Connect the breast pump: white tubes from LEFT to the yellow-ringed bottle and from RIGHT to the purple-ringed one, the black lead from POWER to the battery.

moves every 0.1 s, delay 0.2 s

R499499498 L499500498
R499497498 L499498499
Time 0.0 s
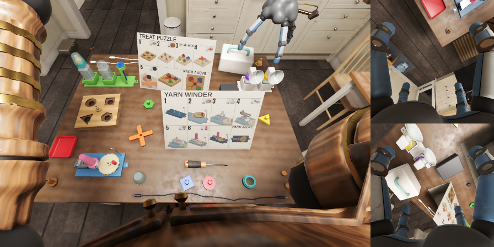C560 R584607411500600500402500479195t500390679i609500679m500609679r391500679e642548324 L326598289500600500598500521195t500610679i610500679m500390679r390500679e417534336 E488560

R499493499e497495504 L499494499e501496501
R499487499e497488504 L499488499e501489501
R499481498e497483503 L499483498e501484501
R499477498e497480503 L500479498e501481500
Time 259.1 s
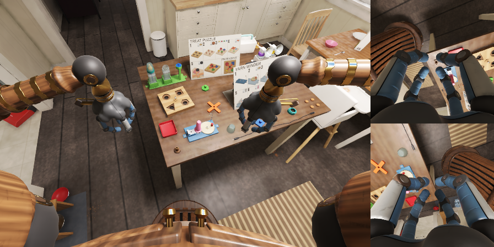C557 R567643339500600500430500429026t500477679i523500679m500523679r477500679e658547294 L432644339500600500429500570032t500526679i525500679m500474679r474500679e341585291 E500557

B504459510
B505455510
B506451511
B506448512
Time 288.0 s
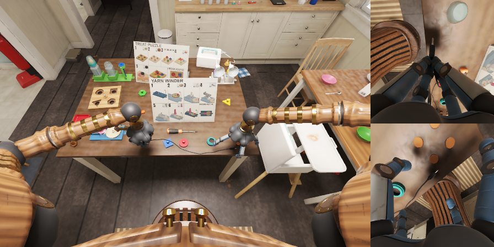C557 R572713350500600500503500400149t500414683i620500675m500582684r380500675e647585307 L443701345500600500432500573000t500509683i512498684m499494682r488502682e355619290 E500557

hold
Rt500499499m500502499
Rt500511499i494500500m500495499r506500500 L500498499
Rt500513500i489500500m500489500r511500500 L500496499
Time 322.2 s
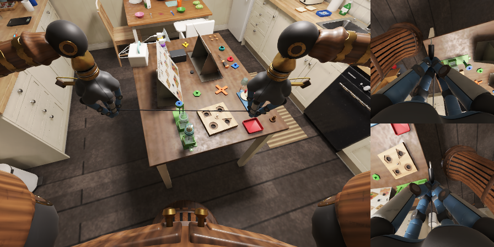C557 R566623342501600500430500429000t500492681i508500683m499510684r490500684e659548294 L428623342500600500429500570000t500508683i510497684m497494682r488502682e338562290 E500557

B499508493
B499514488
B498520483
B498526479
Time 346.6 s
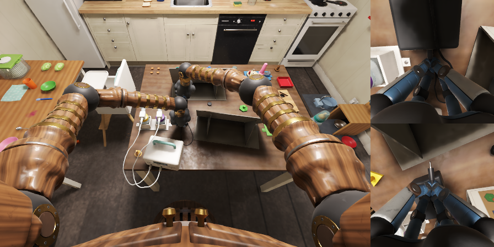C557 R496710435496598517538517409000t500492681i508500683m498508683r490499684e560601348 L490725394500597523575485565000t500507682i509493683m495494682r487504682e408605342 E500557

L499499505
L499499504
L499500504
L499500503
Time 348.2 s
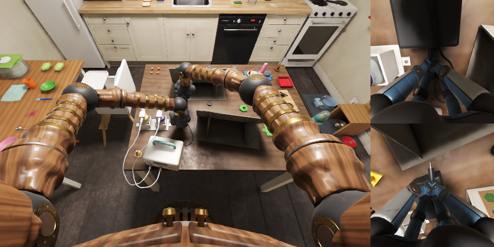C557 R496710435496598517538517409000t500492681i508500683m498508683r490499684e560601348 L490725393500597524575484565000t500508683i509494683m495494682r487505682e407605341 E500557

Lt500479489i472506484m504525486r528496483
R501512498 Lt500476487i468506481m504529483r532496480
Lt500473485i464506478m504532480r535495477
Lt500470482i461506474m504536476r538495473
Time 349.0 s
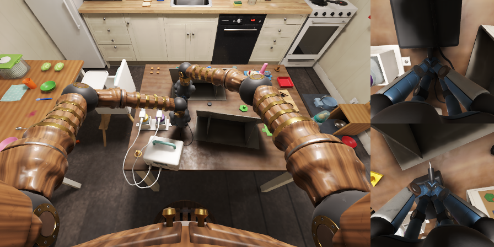C557 R496710435496598517538517409000t500492681i508500683m498508683r490499684e560601348 L490725393500597524575484565000t500508683i509494683m495494682r487505682e407605341 E500557

Lr544495467
L500500500t500466479i455505468m504542470r543496467
Lt500477486i467505478m504530480r532496477
Lt500498494i493504491m504505493r509496490
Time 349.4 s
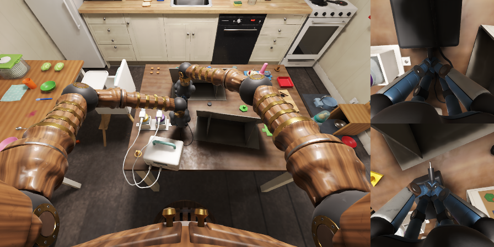C557 R496710435496598517538517409000t500492681i508500683m498508683r490499684e560601348 L490725393500597524575484565000t500508683i509494683m495495682r487505682e407605341 E500557

Lt500513497i514504498m504485497r493496496
Lt500515498i520504500m505480498r492496498
Lt500518499i516505497m504484500r493496500
Lt500507499i508504497m501492501
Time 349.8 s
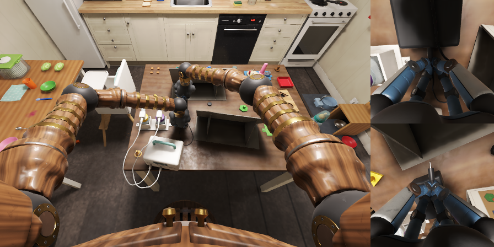C557 R496710435496598517538517409000t500492681i508500683m498508683r490499684e560601348 L490725393500597524575484565000t500510679i512495680m496492679r484504679e407605340 E500557

Lt500501499i500502498r498499500
Li497501501
hold
L500500499t500499501i497501500
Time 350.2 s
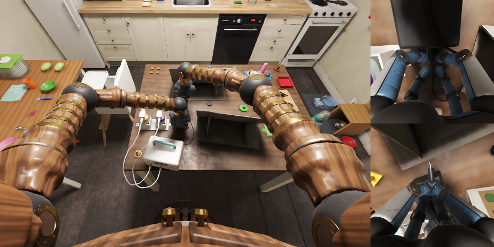C557 R496710435496598517538517409000t500492681i508500683m498508683r490499684e560601348 L490725393500597524575484565028t500525678i526500678m500477679r478500679e407605341 E500557

L500500498i497501500
L500499497i497501499
R501510498 L501497496
R501507498 L500494496
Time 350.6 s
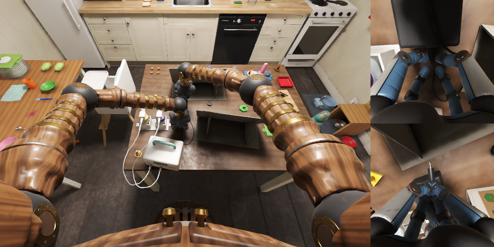C557 R496710435496598517538517409000t500492681i508500683m498508683r490499684e560601348 L490725393500597524575484565026t500523679i523500679m500477679r477500679e406605340 E500557

R501501498 L500489495i501500500
R501496498 L500485494
R501494498 L501486493
R500493497t500527482i458500471m502457471r543501470 L501488493499500500500
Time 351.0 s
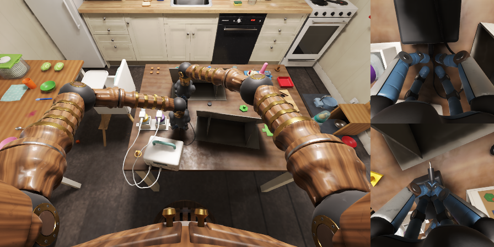C557 R496709434496599517539517409000t500492681i508500683m498508683r489499684e561601347 L490722390500597524575484565026t500523679i522500679m500477679r477500679e405603340 E500557

R499494496t500521487i466500479m502466479r535501478 L500485491497499500500
R500495496t500516491i475500486m502474486r526501485 L499479490496499500500
R500494496 L498474488495498500500
R500493495499500500500r527501485 L498471486495498500500
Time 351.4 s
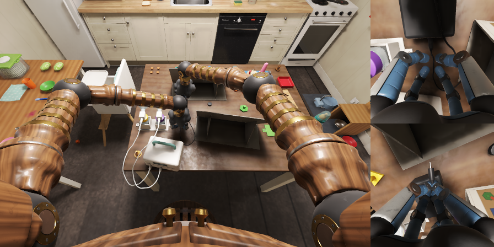C558 R496707433497598517539517409000t500492681i508500683m498509683r489499684e563599347 L490716387500597522574485565026t500523679i523500679m500477679r477500679e402599339 E500557

R501491493497500500500 L495469484494499500500
R503489491496500499500 L491468483494500500500
R503487489495500499500 L487467481493501500500
R502485487494500499500 L484466480493501501500
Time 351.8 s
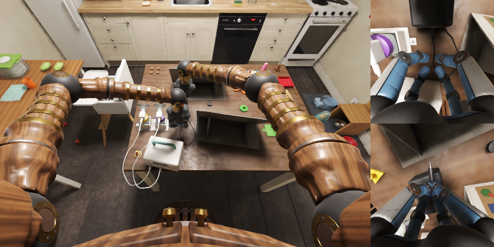C558 R496705431497599515539515409000t500492681i508500683m498509683r488499684e564598347 L488703381500599515573489568026t500523679i523500679m500477679r477500679e397592340 E500557

R503484485493500498500t500517489i472500484m502471484r529501483 L482466479493501501500
R503485483493500498500e496492502 L480467479494501501500
R501484477494500499500t500520488i468500481m502467481r533501480e504491502 L475470481495500500500
R499483471496500499500t500523486i464500478m502464478r537501477e512492501 L469474481495498500500
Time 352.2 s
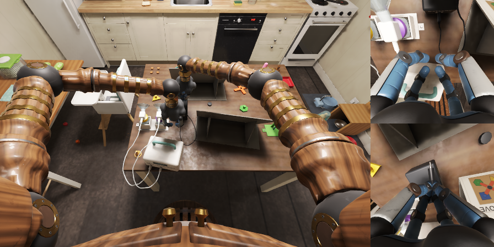C558 R497699426499600507539507408000t500492681i508500683m498509683r488499684e566595348 L481688372500600507574495567026t500523679i523500679m500477679r477500679e388583338 E500557

R498482464497500499500t500520488i468500481m502468481r533501480e517493500 L464478481497496500500
R496482458498500500500t500523486i464500478m502464478r537501477e520493499 L461481481498495501500
R494482455t500525483i460500474m502460474r540501473e519493499 L461484483499494501500
R494485453t500527482i457500471m502457471r544501470e517495498 L464488486499494500500
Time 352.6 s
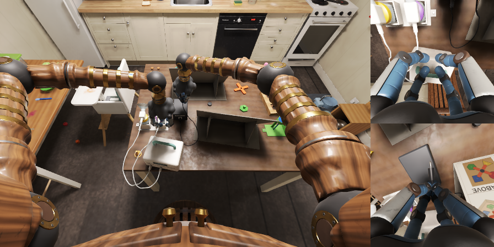C558 R497692413501600501539501408000t500492681i509500683m498508683r489499684e574590348 L468677364501600502572498569026t500523679i523500679m500477679r477500679e373575331 E500557

R493490452t500530480i454500467m502454467r547501466e513498498 L470492490499495500500
R493492455e509500498 L477494493499496501500
R496496471m502454467e503501499 L488497497
R500499490 L497499499
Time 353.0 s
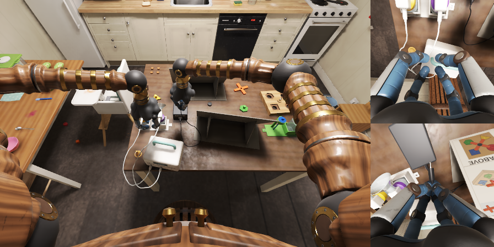C557 R494685394501600501539501408000t500492681i508500683m498508683r489499684e584587348 L452671359501600501566499575026t500523679i523500679m500477679r477500679e360570320 E500557

Rt500527482i458500471m502457471r544501470
Rt500521487i466500479m502466479r535501478
R500499498499500500500t500516491i475499486m502474486r527501485
Ri475500486
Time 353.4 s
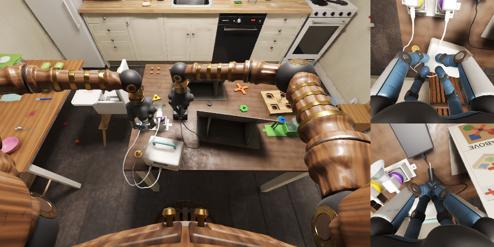C557 R493684387501600501539500408000t500492681i508501683m498508683r489499684e586587348 L449671358500600500564500576026t500523679i523500679m500477679r477500679e358569318 E500557

L501498497
L501498497
hold
hold
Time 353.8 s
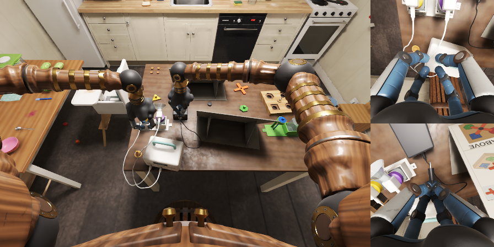C558 R493684387501600500539499408000t500492681i508500683m498509683r488499684e586587348 L449670358500600500565500576026t500523679i523500679m500477679r477500679e358568318 E500557

R498492479501500501500 L495499498500498500500
R494485458 L489498497500496500500
R496488449e510497498 L488497496500496500500
R501496449t500519489i470500483m502470483r531501482e510501497 L490497496500496500500
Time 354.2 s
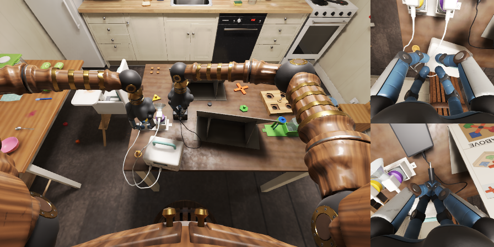C558 R493684386501600500539500408000t500492681i508500683m498509683r488499684e587587347 L448670357500600500564500577026t500523679i523500679m500477679r477500679e357568317 E500557

R508501450t500521486i466500479m502466479r535501478e513504495 L495498498500496500500
R514504452t500524485i463500476m502462476r539501475e517506493 L500499499500497500500
R519505453t500526483i459500473m502459473r542502471e520508491 L503500499500498501500
R521506452t500529480i456500469m502456469r546502467e519507491 L504500498500497501500
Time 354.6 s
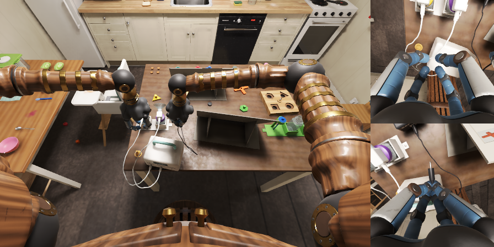C557 R492680362500600502539501408000t500492681i508500683m498508683r488498684e593586346 L443669357500600500559500581026t500523679i523500679m500477679r477500679e354568314 E500557

R519507453t500530479i454500467m502455467r547502465 L505500497500497499500
R516508453500500500500 L505500496501497498500
R512512453502499500500t500527482i457500471m503459472r544503470 L505502493502497497500
R508516454504499499500t500524485i463500476m503465477r539503475 L507503490503498495500
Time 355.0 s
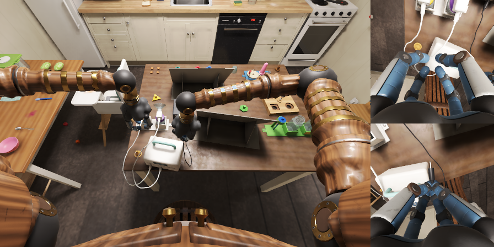C557 R500683341500600501539501408000t500492681i508500683m497506682r488497684e602589342 L444670356501600500555500583026t500523679i523500679m500477679r477500679e353568313 E500557

R503520456506499499500t500523486i464500478m503466479r537503477 L509505488504498492500
R500523456508498499500t500519489i470500483m503472484r531503482 L510506487504497490500
R498524456508498499500t500522487i466500480m503468481r535503478 L511506486504497489500
R497524457508499499500t500524484i462500476m503464477r539503474 L511507485505497489500
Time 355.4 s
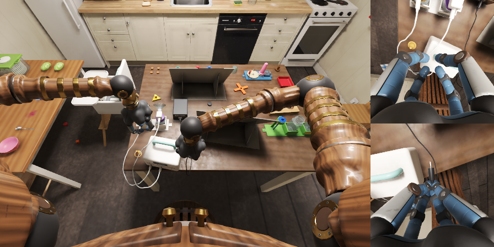C557 R504690322500600508540507409000t500492681i508500683m497506682r488497684e602597339 L447671353508600504552492585026t500523679i523500679m500477679r477500679e350573309 E500557

R495523460508499499500t500522486i466500479m503468480r535503478 L511509483504497490500
R491522465507498499500t500520488i468500481m503469482r534503480 L511510481502498491500
R485521472506498499500t500517490i472500484m503473485r530502483 L511512480501499491500
R479520478506499498500t500516491i475500486m503475486r528502485 L511514478500499492500
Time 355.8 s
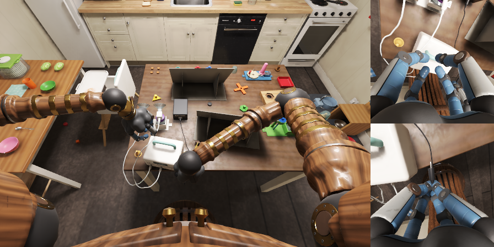C557 R502701304501598520542518411000t500492681i508500683m497507683r488498684e591610339 L452675347523597511545479587026t500523679i523500679m500477679r477500679e344582297 E500557

R473518483505500498500e458529490 L511516475499499492500
R470517486504500498500i474500486e460526488 L510518474498499493500
R470517487504499498500e460522488 L510519474497500493500
R471517489504499498500t500519489i470500483m503471484r532503481 L511519474497500494500
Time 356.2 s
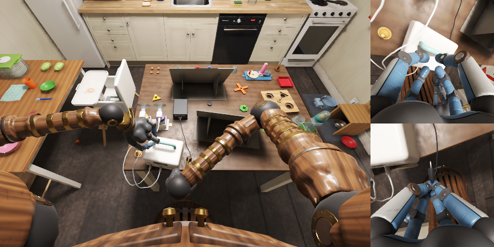C557 R493710295503596529544525414000t500492681i509500683m497507682r488497685e573623335 L457681338535593512541474587026t500523679i523500679m500477679r477500679e341593287 E500557

R475516492503500498500t500522486i466500479m503467480r536503477 L509519478498499495500
R479514497502500499500t500524484i462500476m503464477r539503474 L508518483498500495500
R485511502502499500500t500526482i459500472m503460473r543502471 L505517489
R490508504t500528481i456500469m503457470r546503468 L503515493499500499500
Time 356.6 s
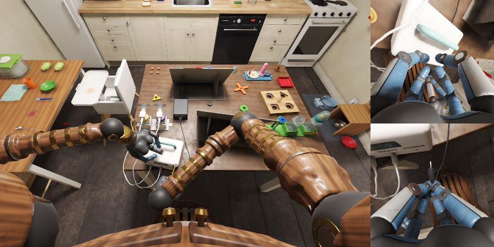C557 R481718291507594534545527415000t500492681i508500683m497507683r488498684e556632330 L462690328544590509537473589026t500523679i523500679m500477679r477500679e341602278 E500557

R495505504t500527482i457500471m503458471r544503469 L502511497
R498503503t500521487i466500479m503467480r536503478 L501507499
R499501502t500516491i474499486m503476487r528503485
L501500498
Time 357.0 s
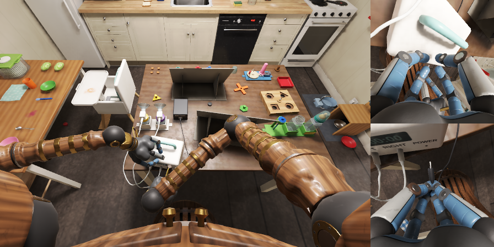C557 R475722292507593535546528416000t500493680i508501683m497507682r488497684e551634328 L463697325546588507537474589026t500523679i523500679m500477679r477500679e342606275 E500557

hold
hold
hold
hold
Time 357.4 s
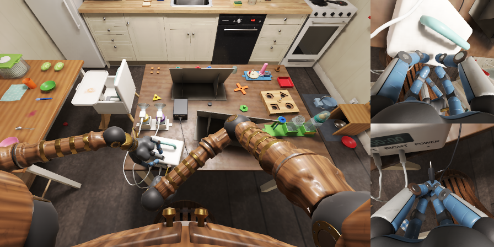C557 R475722293507593535546528416000t500492681i509500683m497507682r488497685e551633328 L463698325546588507537474589026t500523679i523500679m500477679r477500679e342606275 E500557

hold
L502499500
hold
hold
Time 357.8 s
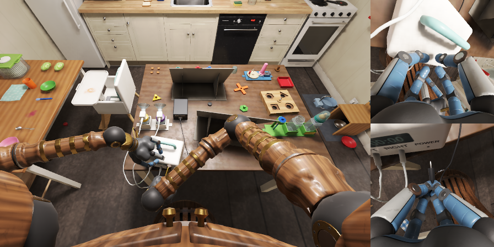C557 R475722293507593535546528416000t500492681i509501683m497507682r488497685e551633328 L463698325546588507537474589026t500523679i523500679m500477679r477500679e342606275 E500557

Rr528503484
hold
hold
hold
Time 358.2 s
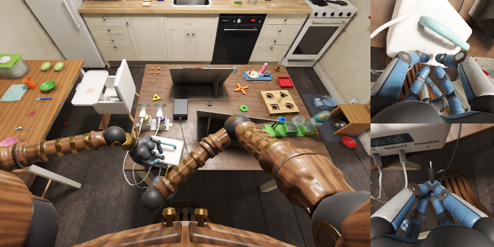C557 R475722293507593535546528416000t500492681i509501683m497507682r487497685e551633328 L463698325546588507537474589026t500523679i523500679m500477679r477500679e342606275 E500557

hold
hold
hold
hold
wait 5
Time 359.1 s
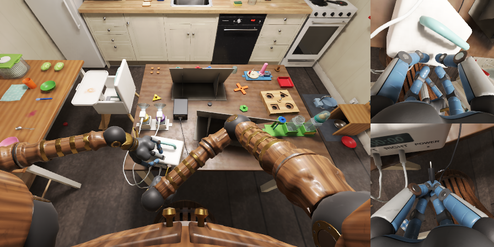C557 R475722293507593535546528416000t500493681i508501683m497507682r487497684e551633328 L463698325546588507537474589026t500523679i523500679m500477679r477500679e342606275 E500557

hold
hold
hold
hold
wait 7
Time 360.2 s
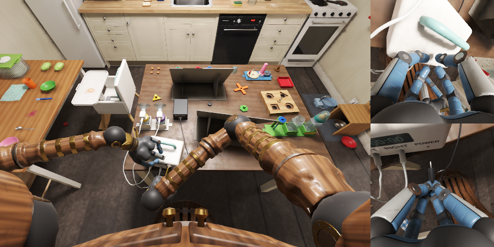C557 R475722293507593535546528416000t500493681i508501683m497507682r487497684e551633328 L463698325546588507537474589026t500523679i523500679m500477679r477500679e342606275 E500557

hold
hold
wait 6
Ri474499486
hold
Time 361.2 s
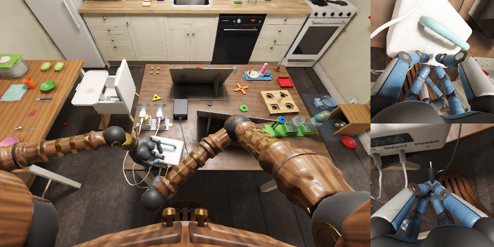C557 R475722293507593535546528416000t500493681i509501683m497507682r487497684e551633328 L463698325546588507537474589026t500523679i523500679m500477679r477500679e342606275 E500557

hold
hold
hold
hold
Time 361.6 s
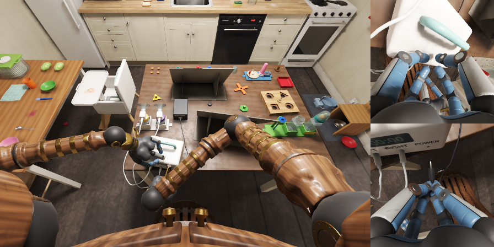C557 R475722293507593535546528416000t500493681i509501683m497507682r487497684e551633328 L463698325546588507537474589026t500523679i523500679m500477679r477500679e342606275 E500557

hold
hold
hold
hold
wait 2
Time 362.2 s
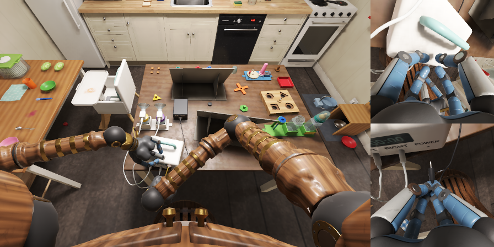C557 R475722293507593535546528416000t500493681i509501683m497507682r487497684e551633328 L463698325546588507537474589026t500523679i523500679m500477679r477500679e342606275 E500557

hold
hold
hold
hold
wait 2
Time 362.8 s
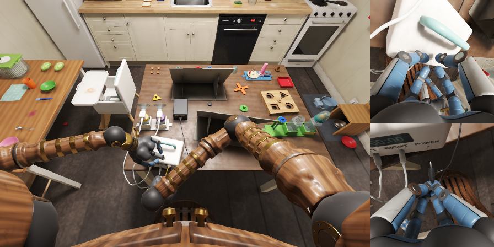C557 R475722293507593535546528416000t500493681i509501683m497507682r487497684e551633328 L463698325546588507537474589026t500523679i523500679m500477679r477500679e342606275 E500557

hold
hold
hold
hold
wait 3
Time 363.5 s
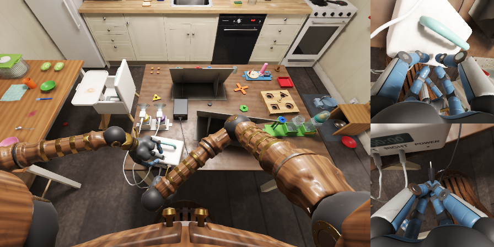C557 R475722293507593535546528416000t500493681i509501683m497507682r487497685e551633328 L463698325546588507537474589026t500523679i523500679m500477679r477500679e342606275 E500557

hold
hold
hold
hold
L501500499
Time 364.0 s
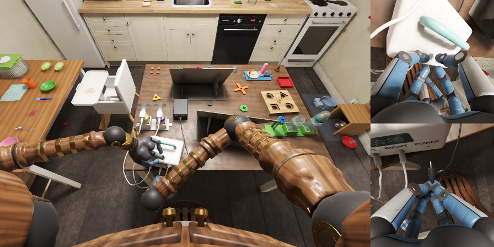C557 R475722293507593535546528416000t500493681i509501683m497507682r487497685e551633328 L463698325546588507537474589026t500523679i523500679m500477679r477500679e342606275 E500557

L501502499
L501504499
L501505499
L501505499
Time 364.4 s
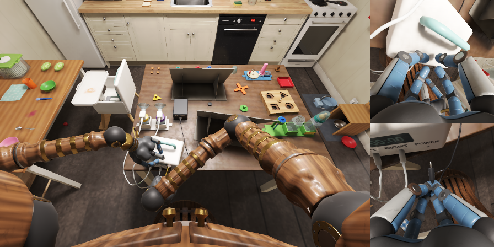C557 R475722293507593535546528416000t500493681i509501683m497507682r487497685e551633328 L463698325546588507537474589026t500523679i523500679m500477679r477500679e342606275 E500557

L501505498
L501505498i502499501m501500500
Li503498502
hold
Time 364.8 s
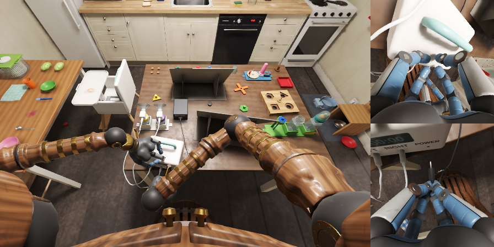C557 R475722293507593535546528416000t500493681i509501683m497507682r487497685e551633329 L463700325546588507537474589025t500523679i520502677m499478678r477500679e342607275 E500557

Li505496503m503498501
hold
Li506496503
L502505499i507495504m504497502
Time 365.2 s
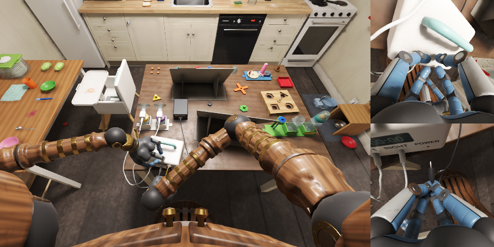C557 R475722293507593535546528416000t500493681i509501683m497507682r487497685e551633329 L463700325546588507537474589025t500523679i520502677m498478678r477500679e342607275 E500557

R502500501499500500500
R502501503497500501500 L502506499i508495505
R502502507494499501500 Li508494505m505497502
R503502510492499501500 Li509494505
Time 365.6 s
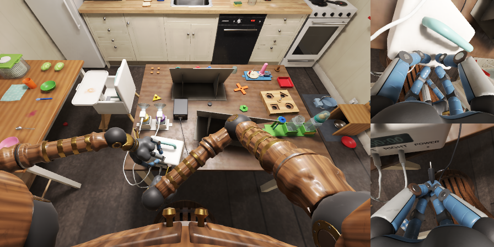C557 R475723294507594534546527416000t500493681i509501683m497507682r487497685e552633329 L463700325546588507537474589025t500523679i520502677m498478678r477500679e343607276 E500557

R503502509492499501500 Li510493505m506496502
R502501506494499501500t500516490i472499484m503474485r530503483 Li511493505
R501500503497500501500t500515491i474499486m503475487r528503485
R501500501499500501500r528503484 Li512493505m507496502
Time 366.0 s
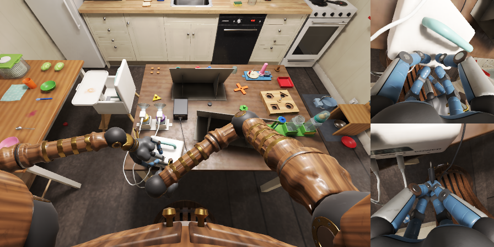C557 R476724297505597524547519414000t500493681i509501683m497507682r487497685e558631331 L463700325546589507537474589025t500523679i520501677m498478678r477500679e342607275 E500557

L502506498i513493506
R501499499
Li513492506m507496502
Li514492506
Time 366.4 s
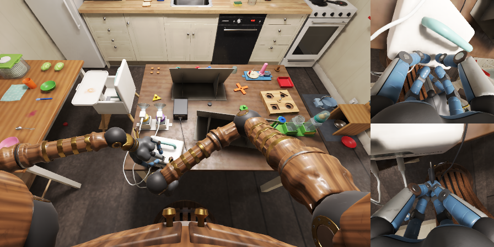C557 R476724298504597522547518414000t500493680i508501683m496508683r487497684e560630332 L463700325546588507537474589025t500523679i520501678m499478678r477500679e342607275 E500557

hold
Li514492506m507496502
R501500501 Li515492506
R501501503 L501506499m507496502
R501500504 Li515491507
R502500504 Li515491507m507496502
